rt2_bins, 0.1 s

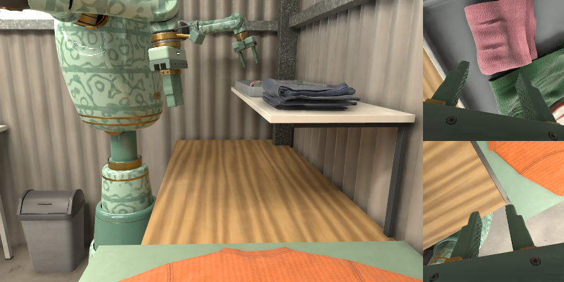R 343 -351 1147, 14 -1 -99, -4 -100 1, 32. L 398 611 1242, 33 7 -94, 92 -27 30, 61. Base. Camera 607 -1060 1229, -23 94 -23, 97 24 0

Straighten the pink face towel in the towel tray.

0 128 128 128 128 128 128 181 129 131 124 123 132 140 113 128 128 128
